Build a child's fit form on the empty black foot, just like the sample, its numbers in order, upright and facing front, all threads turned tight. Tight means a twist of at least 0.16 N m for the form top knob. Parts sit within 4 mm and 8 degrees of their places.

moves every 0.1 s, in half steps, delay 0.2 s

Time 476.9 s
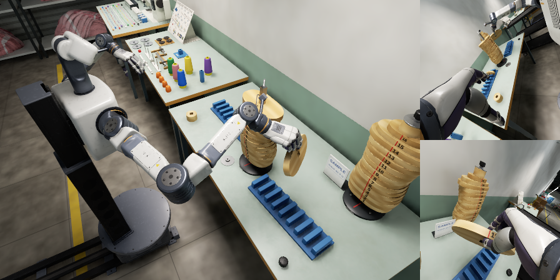C544 R568663414550587505579457456008t515530624i515561625m507545562r490543556l478542551e469655364 L388670563530594483418534546096t515512623i521394624m504394625r487393622l472396602e292684578

R470416565490474463500
R468422565492474461500
R465426564497472461500
R463430561499472461500
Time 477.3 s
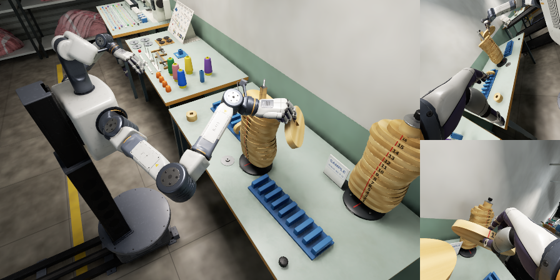C544 R563644429570571509571433477008t515530624i515561625m507545562r490543556l478542551e469655364 L388670563530594483418534546096t515512623i521394624m504394625r487393622l472396602e292684578

R460436558502474462500
R459444556502472462500
R458450555502472462500
R458456552503472463500
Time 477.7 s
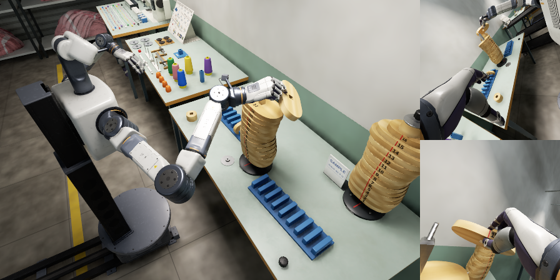C544 R555628442584549524552415490008t515530624i515561625m507545562r490543556l478542551e468656363 L388670563530594483418534546096t515512623i521394624m504394625r487393622l472396602e292684578

R459462546505470462500
R460474543506468464500
R462486539504468465500
R467502533501472467500
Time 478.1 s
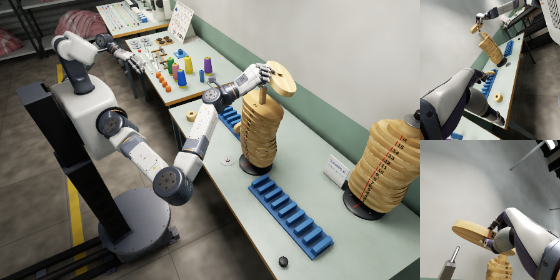C544 R547618454587523544528404497008t515530624i515561625m507545562r490543556l478542551e466657361 L388670563530594483418534546096t515512623i521394624m504394625r487393622l472396602e292684578

R475520523500474468500
R483530514500478476500e492516496 Le502500499
R492528506498486484500
R497516502
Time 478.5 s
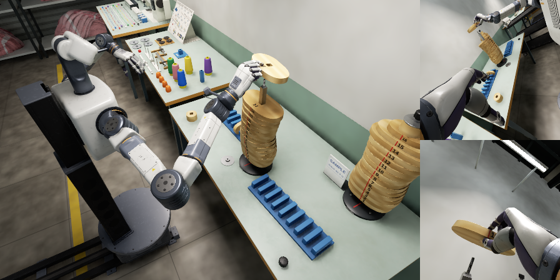C544 R540620461579504561505400500008t515530624i515561625m507545562r490543556l478542551e464660360 L388670563530594483418534546096t515512623i521394624m504394625r487393622l472396602e292684578

hold
hold
hold
hold
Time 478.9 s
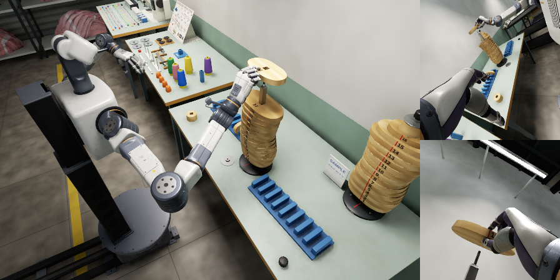C544 R539623462577501564501400500008t515530624i515561625m507545562r490543556l478542551e464660359 L388670563530594483418534546096t515512623i521394624m504394625r487393622l472396602e292684577

hold
hold
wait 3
R499510498500496500500
R499520496498494501500
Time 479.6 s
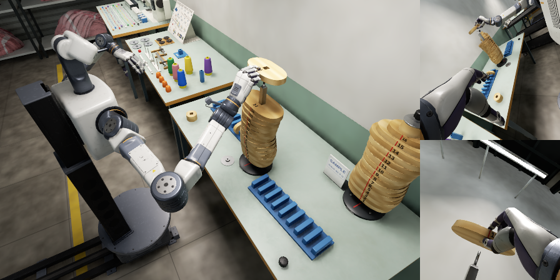C544 R539623462577501564501400500008t515530624i515561625m507545562r490543556l478542551e464660360 L388670563530594483418534546096t515512623i521394624m504394625r487393622l472396602e292684577

R499528496498494501500
R499532498500496503500
R500534500
R500534500500498500500
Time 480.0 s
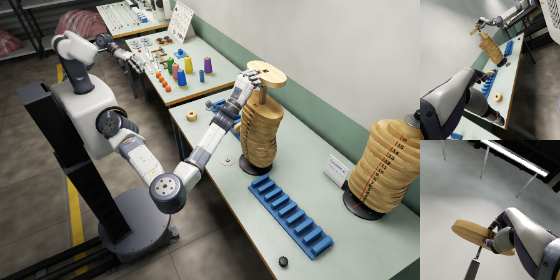C544 R539628461574502567501400501008t515530624i515561625m507545562r490543556l478542551e462661358 L388670563530594483418534546096t515512623i521394624m504394625r487393622l472396602e292684577

R499536498
R499536498
R500530500
R501524502
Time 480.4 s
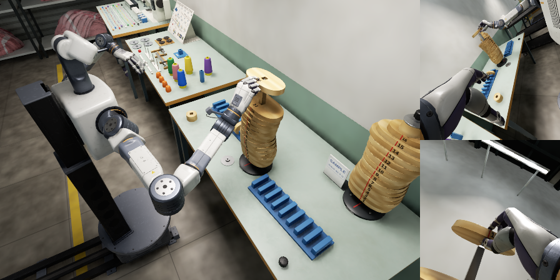C544 R539635461574502568502400501008t515530624i515561625m507545562r490543556l478542551e462662358 L388670563530594483418534546096t515512623i521394624m504394625r487393622l472396602e292684577

R498514501
hold
hold
R500498500
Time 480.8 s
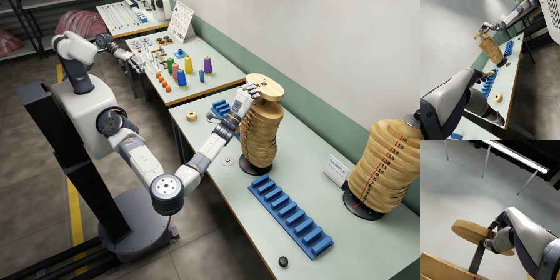C544 R539640461574502568502400501008t515530624i515561625m507545562r490543556l478542551e462662358 L388670563530594483418534546096t515512623i521394624m504394625r487393622l472396602e292684577

hold
hold
hold
R500512500
R500528500t503522492i503481493
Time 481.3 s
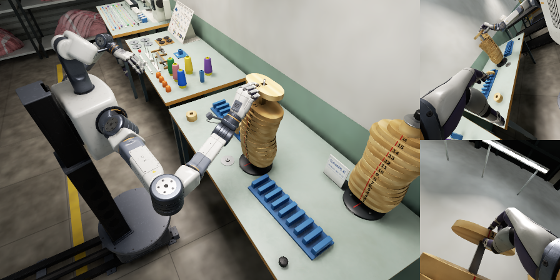C544 R539640461574502568502400501008t515530624i515561625m507545562r490543556l478542551e462661358 L388670563530594483418534546096t515512623i521394624m504394625r487393622l472396602e292684577

R500540500
R499544498
R499542498
R500528500501500502500
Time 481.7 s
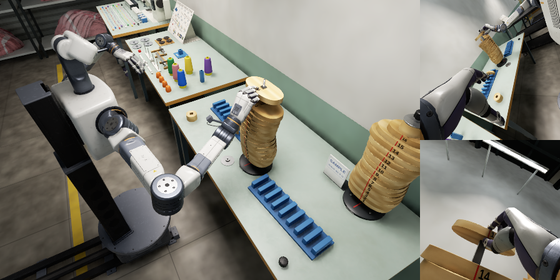C544 R539646461574502568502400501008t515531624i515562625m507545562r490543556l478542551e462661358 L388670563530594483418534546096t515512623i521394624m504394625r487393622l472396602e292684577

R500514500
hold
hold
Rt502516495i503484495
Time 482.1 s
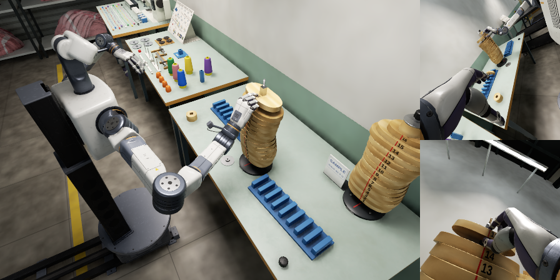C544 R539651461574503568503400501008t516531624i515562626m507545562r490543556l478542551e463660359 L388670563530594483418534546096t515512623i521394624m504394625r487393622l472396602e292684577

Rt501506499i501495499
Rt500499500i500501500
R498500501t500497500i500503500
Rt500495500i500505500
R500502500t500494500i500505500m500499505r500499504l501498504
Rt500494500i500503499m500499506l500499503
Rt500494500m500500506r500498507l501498505
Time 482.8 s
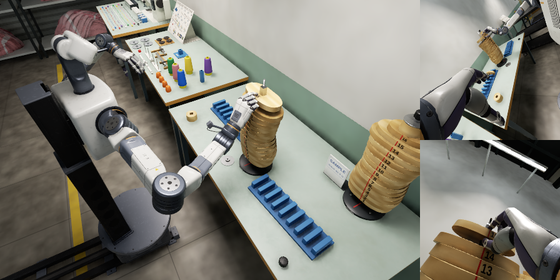C544 R539651461574502568503400501012t515529624i515567626m507545563r490543556l478542551e463660359 L387670563530594483418534546096t515512623i521394624m504394625r487393622l472396602e292684577

Rt500493500m500500506r500500504l500500503
Rm500500505r500500503l500500503
R499506498t500492501m500499504r500500502l500500502
R491506494m499500502r500500502
